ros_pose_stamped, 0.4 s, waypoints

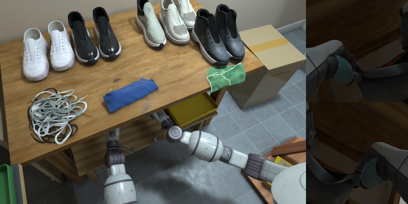R 957 83 495, 89 13 -44, 44 6 90, 0, tips 22 46 155, 31 64 155, 6 62 153. L 960 273 495, 87 -22 -44, -43 11 -90, 0, tips 22 -51 154, 30 -70 155, 6 -66 155. Base. Camera 342 344 1495, 50 -25 -83, -43 -90 1
right_pose: {position: {x: 0.9572, y: 0.0828, z: 0.4946}, orientation: {x: 0.558, y: 0.642, z: 0.399, w: 0.344}}
right_gripper: {position: 0.0000}
right_thumb: {thumb_x: 0.0222, thumb_y: 0.0459, thumb_z: 0.1547}
right_index: {index_x: 0.0308, index_y: 0.0641, index_z: 0.1554}
right_middle: {middle_x: 0.0057, middle_y: 0.0623, middle_z: 0.1533}
left_pose: {position: {x: 0.9604, y: 0.2731, z: 0.4952}, orientation: {x: -0.521, y: 0.671, z: -0.417, w: 0.324}}
left_gripper: {position: 0.0000}
left_thumb: {thumb_x: 0.0218, thumb_y: -0.0507, thumb_z: 0.1538}
left_index: {index_x: 0.0301, index_y: -0.0700, index_z: 0.1551}
left_middle: {middle_x: 0.0057, middle_y: -0.0662, middle_z: 0.1554}
base: {forward: 0.0000, left: 0.0000, turn_left: 0.000}

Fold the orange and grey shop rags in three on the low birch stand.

right_pose: {position: {x: 0.9077, y: 0.0818, z: 0.4701}, orientation: {x: 0.579, y: 0.669, z: 0.352, w: 0.306}}
right_gripper: {position: 0.0003}
right_thumb: {thumb_x: 0.0237, thumb_y: 0.0692, thumb_z: 0.1467}
right_index: {index_x: 0.0291, index_y: 0.0488, index_z: 0.1496}
right_middle: {middle_x: 0.0063, middle_y: 0.0594, middle_z: 0.1514}
left_pose: {position: {x: 0.9104, y: 0.2728, z: 0.4697}, orientation: {x: -0.543, y: 0.697, z: -0.369, w: 0.287}}
left_thumb: {thumb_x: 0.0235, thumb_y: -0.0693, thumb_z: 0.1472}
left_index: {index_x: 0.0295, index_y: -0.0570, index_z: 0.1509}
left_middle: {middle_x: 0.0062, middle_y: -0.0599, middle_z: 0.1524}
